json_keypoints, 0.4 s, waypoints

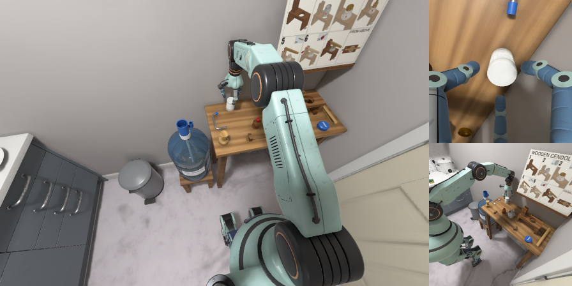R 652 -30 90, -1 0 -100, 100 -4 -1, 66, tips 0 -41 147, 36 20 147, -35 20 147. Base. Camera 40 196 685, 50 -10 -86, -20 -98 0
{"arm": {"points": [653.5, -30.0, 210.2, 609.6, -28.0, 90.6, 695.1, -31.7, 89.8], "thumb": [0.0, -41.1, 146.8], "index": [35.6, 20.3, 146.8], "middle": [-35.0, 20.1, 146.7]}, "base": [0.0, 0.0, 0.000]}

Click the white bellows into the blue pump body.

{"arm": {"points": [653.2, -29.9, 187.6, 609.3, -27.9, 68.0, 695.0, -31.6, 67.3], "thumb": [0.0, -41.4, 147.0], "index": [35.8, 20.5, 146.8], "middle": [-35.6, 20.4, 146.7]}, "base": [-0.2, 0.1, 0.000]}
